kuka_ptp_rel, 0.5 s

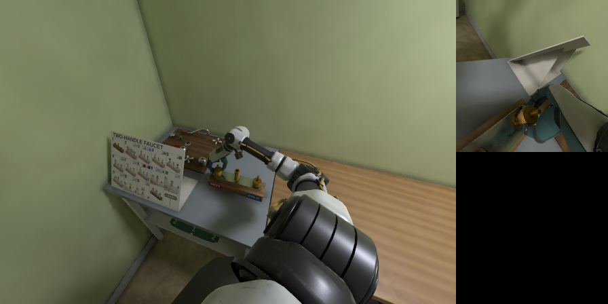R joints 5 56 99 81 -72 -43, 429 -416 104, 0 -1 -100, 66 75 -1, 32, tips 14 23 124, 24 71 125, 6 70 125, -10 40 62, -21 40 56. Torso joints 440. Base. Head -48 42. Camera 47 -69 689, 50 -55 -67, -74 -67 0

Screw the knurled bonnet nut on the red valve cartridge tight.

PTP_REL {A1 -12.01, A2 -2.11, A3 13.64, A4 -36.47, A5 9.56, A6 56.72}
GRIP(18.3)
SET_thumb({thumb_x 0.0, thumb_y -14.2, thumb_z 6.3})
SET_index({index_x 0.6, index_y 7.3, index_z 2.3})
SET_middle({middle_x 0.3, middle_y 6.8, middle_z 3.1})
SET_ring({ring_x 0.1, ring_y 0.8, ring_z -4.0})
SET_little({little_x -1.1, little_y 1.4, little_z -2.6})
